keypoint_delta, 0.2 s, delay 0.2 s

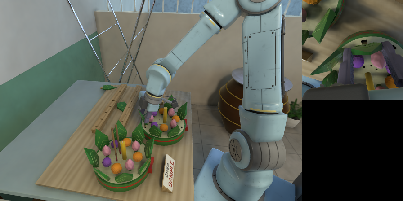R -15 436 510, -26 96 -10, -40 -1 92, 41. Base. Camera 547, 0 56 83, 100 -1 0

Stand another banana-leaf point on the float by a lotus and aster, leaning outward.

R499508501497500503501499495 B500500500
